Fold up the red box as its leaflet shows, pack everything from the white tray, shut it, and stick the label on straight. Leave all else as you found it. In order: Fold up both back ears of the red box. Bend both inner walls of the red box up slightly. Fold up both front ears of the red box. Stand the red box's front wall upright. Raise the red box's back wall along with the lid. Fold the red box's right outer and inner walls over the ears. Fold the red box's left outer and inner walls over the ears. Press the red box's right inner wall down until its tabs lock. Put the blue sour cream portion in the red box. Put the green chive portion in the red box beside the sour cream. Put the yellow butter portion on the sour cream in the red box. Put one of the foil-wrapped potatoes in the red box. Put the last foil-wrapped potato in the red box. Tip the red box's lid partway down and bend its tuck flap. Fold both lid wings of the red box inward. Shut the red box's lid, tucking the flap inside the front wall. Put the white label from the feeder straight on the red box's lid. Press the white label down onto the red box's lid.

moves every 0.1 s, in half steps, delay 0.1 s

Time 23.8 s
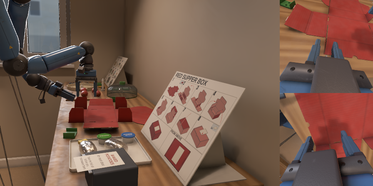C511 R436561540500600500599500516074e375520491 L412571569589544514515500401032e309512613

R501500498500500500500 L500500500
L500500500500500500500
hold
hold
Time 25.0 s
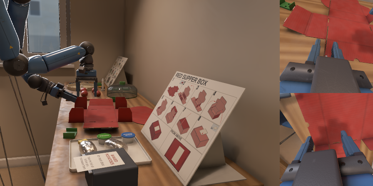C511 R437561540500600500599500516074e375519491 L417573570590542515516500401032e309513610

L552524505500500500468
L531514504
hold
hold
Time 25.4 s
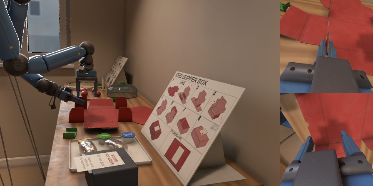C511 R437561539500600500599500516074e375519491 L426577571590542515517500401007e312517598

L499500502499500504500
L505500504498500516500
L509498504497498529500
L512498503495498535500
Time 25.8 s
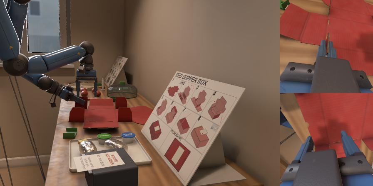C511 R436561540500600500599500516074e375519491 L427577571586549514516500401006e311517597

L514498503494500536500
L514500503493500538500
L513502501493500538500
L513502501493500538500
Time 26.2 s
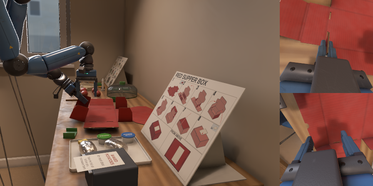C511 R437561540500600500599500516074e375519491 L429576572569571511516500401006e314519591

L513504501493500538500
L514504501493500538500
L513506501493500538500
L513508501493500538500
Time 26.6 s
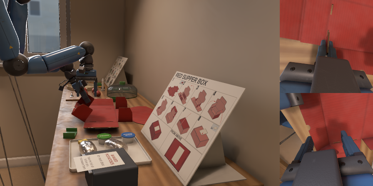C511 R437561540500600500599500516074e375519491 L432576572546588507516500401006e325522585

L513508501495500539500
L512510503496500537500
L512510503494498536500
L512512503494498536500
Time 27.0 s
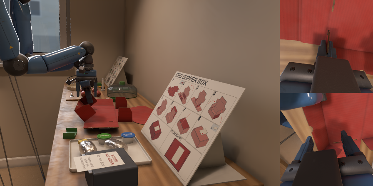C511 R437561540500600500599500516074e375519491 L435577572520598503516500401006e342523582

L512514503494500536500
L512516503494500536500
R502504501 L510516502494500536500
R502518501 L507518503495500535500
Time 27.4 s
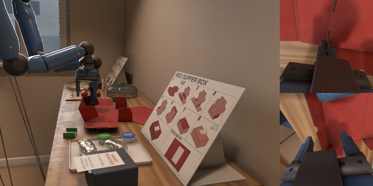C511 R436561540500600500599500516074e375519491 L437579573491600498516500401006e361520580

R503534499 L507518503495498535500
R506556500 L507520503495498535500
R512576503 L506518502496500533500
R522578504 L502514501499500519500
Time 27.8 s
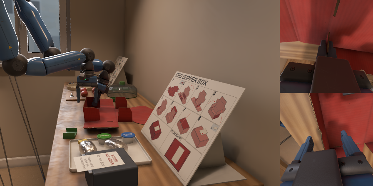C511 R437571540500600500599500516074e375520491 L439581573463593494516500401006e380513580

R534570507 L499510502500500504500
R530554505
R520536504
R510522502499500502500
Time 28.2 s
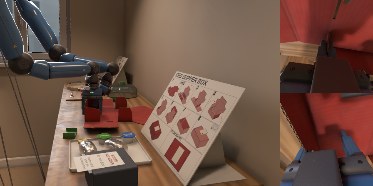C511 R443585541499600500599501516074e379518493 L440582573458590493516500401006e387510580

R504514501499500504500
R502518501500502506500
R502522501499502508500 L497508501500500500510
hold
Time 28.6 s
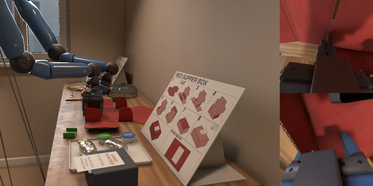C511 R444586541499600500599501516075e381517494 L439582573459591493516500401006e387510580

hold
hold
R500522500498500510500
L506504500
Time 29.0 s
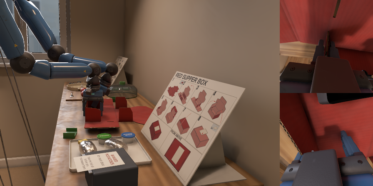C511 R444586541499600500599501516074e381517494 L438582573459591493516500401016e386510580

L510500502501500498514
L514476503503500486500
L515450506505498472500
L517438507505504465500
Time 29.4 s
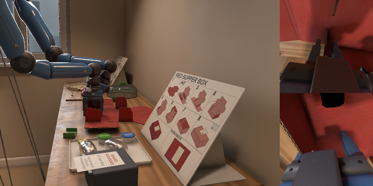C511 R444586541498600500599502516073e382517494 L440578573466594494516500401030e383512580

L529434509504520463500
L546444510503540465540
L562472512503566475540
L574494514503586486540
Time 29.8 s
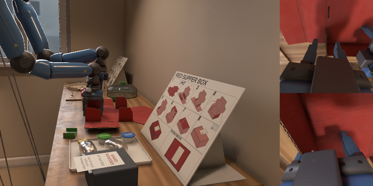C511 R444586541499600500599501516074e382517495 L446565575493600501493500400052e372517580

L578502514504592491529
L577504513504592489500
L574504514503594488500
L574504514503594488500
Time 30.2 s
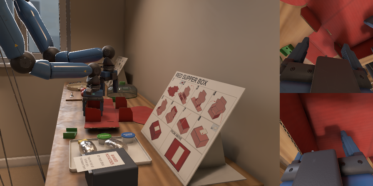C511 R444586541498600500599502516073e382517494 L462565577504600505430507429088e380513579

L574502514504592489500
L562502512504576491500
L536504508502540494500
L514504503501512498500
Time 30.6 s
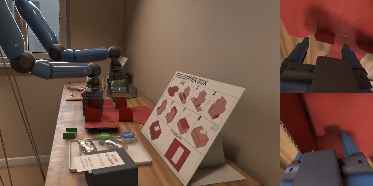C511 R444586541498600500599502516073e382517494 L475564580514599502403514482088e387509581

hold
hold
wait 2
L508506501
L510508502
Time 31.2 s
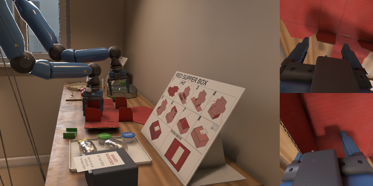C511 R444586541498600500599502516074e382517495 L475564580514599502402515484088e388509581

L510508502
L507506503
hold
hold
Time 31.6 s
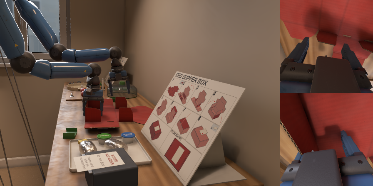C511 R444586541498600500599502516074e382517495 L476565580514599502402515484088e388509581

R500524500 L507536505
L509566506499498502500
L507572505
L505560504
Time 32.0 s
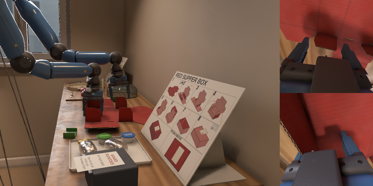C511 R444586541499600500599501516074e382517495 L476574580514599502402514483088e389508581

L499538502
L491512501
L484494498
L480486496
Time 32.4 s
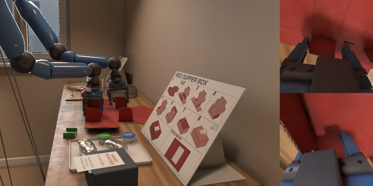C511 R444586541498600500599502516073e382517494 L474579580514599502403514483088e389509581

L475484497499500502500
L474486496
L468488494
L462488493
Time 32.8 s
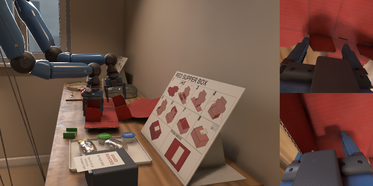C511 R444586541498600500599502516073e382517494 L470573579516599502403517483089e382512581

L455490493497500512500
L453492494498500516500
L453496494497500518500
L451502493497500518500
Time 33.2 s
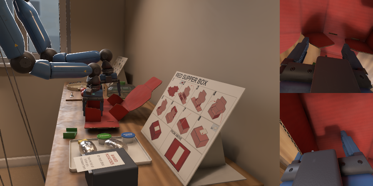C511 R444586541498600500599502516073e382517495 L461568578512599502402512483089e376515581

L455508493497500518500
L459512495497500518490
L467518496499500514500
L477522497
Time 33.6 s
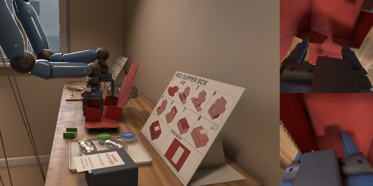C511 R444586541499600500599501516074e382517495 L452568576504600500402504483088e372517580

L487526499
L497526501
L502524501
hold
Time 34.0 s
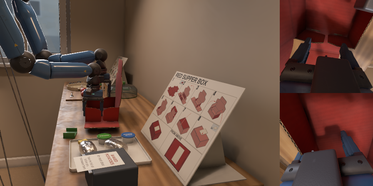C511 R444586541499600500599501516074e382517495 L449569576502600500402502483078e369518580

hold
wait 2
R502508501499498504500
R499488502501498498500 L504524501498500506494
R497450503501498498500
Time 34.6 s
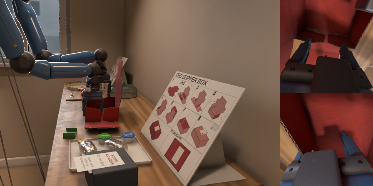C511 R444586541500600500599500517074e381517494 L449569576502600500402502482078e369518580

R495418496499504502500
R503404471502530507500
R513404441504558510460
R525434409506570511460 L506522502501500503500
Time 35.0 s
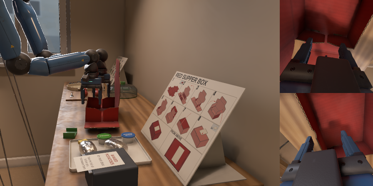C511 R443567536499600502600501501074e379519492 L449569576501600499402501482072e370518580

R533468384506574511460
R537488375506572511500
R538498371504572510460
R543508375504572510460
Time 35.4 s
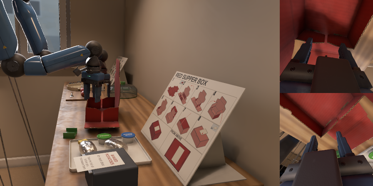C511 R449560511494599510585510449044e379520484 L449569576501600500402501482072e370518580

R551520378504570510463
R557530383503570510500
R560542393503570508500
R555554416503562508500
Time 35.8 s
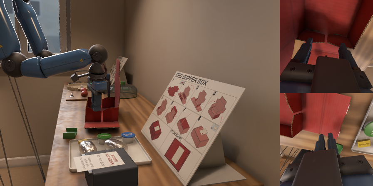C511 R460565484494598517546518413004e384519476 L449569576501600500402501482072e370518580

R546558445502550505500
R528538472501528503500
hold
R506504500498502499500
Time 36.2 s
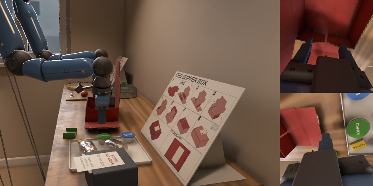C511 R467574474496598521517522404000e390516471 L449569576501600500402501483072e370518580

hold
R506506502
R504526506506500502500
R504546512511500504500
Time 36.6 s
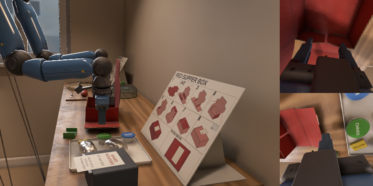C511 R467575474497598521517522404000e390516471 L449569576501600500402501483072e370518580

R504546512516500504500
R504538512520500504500
R502522518525500503500
R501506524526500504540
